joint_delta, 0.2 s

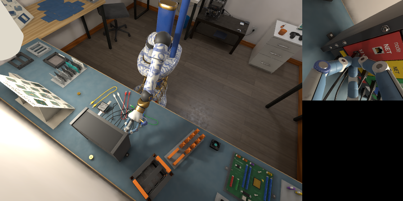R joints -36 48 -21 92 56 -17 33, 745 172 128, 84 -7 -53, 19 -89 42, 0, tips 0 -9 146, 4 3 144, -9 6 147. Torso joints 515. Base. Camera 950 373 953, -49 -18 -85, -44 89 7

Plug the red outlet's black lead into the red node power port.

R500497503506497497502499t500507497i494497497m510493494 B500500500
